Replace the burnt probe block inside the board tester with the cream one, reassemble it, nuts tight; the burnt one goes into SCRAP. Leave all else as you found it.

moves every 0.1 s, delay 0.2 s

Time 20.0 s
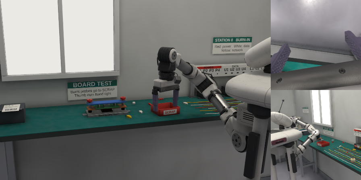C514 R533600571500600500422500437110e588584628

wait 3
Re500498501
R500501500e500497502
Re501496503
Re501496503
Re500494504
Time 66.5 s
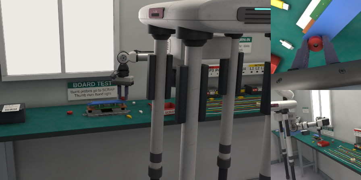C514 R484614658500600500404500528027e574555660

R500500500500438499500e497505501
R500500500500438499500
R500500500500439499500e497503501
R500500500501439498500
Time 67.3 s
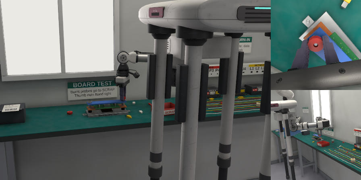C514 R484614658499600500485500401027e574559661

R500500500501439499500e499502501
R500500500501438499500
R500500500500438499500
R500500500500438499500e499501500
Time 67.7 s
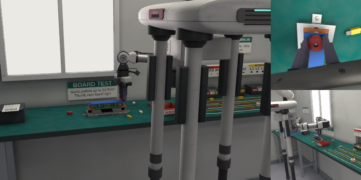C514 R484613658500600500555500417027e574561661

R500500500500439499500
R500500500500439499500
R500500500500438499500e499502501
R500500500500438499500
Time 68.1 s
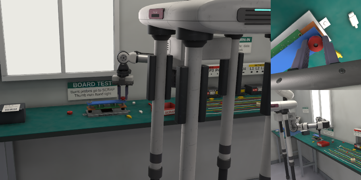C514 R484613658499600500600501497027e574562661

R500500500500438499500e498500501
R500500500501439499500
R500500500501439499500e498499501
R500500500501442499511
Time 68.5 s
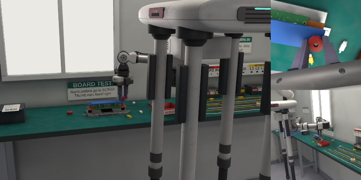C514 R484613658499600499568501573027e574564661

R500500500501461499500
hold
hold
hold
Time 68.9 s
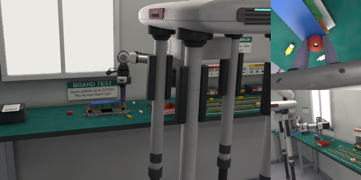C514 R484613658499600499512501599027e574564661

hold
R500500501500504500500
R500500501500523500500e500496501
R500500500500545500500
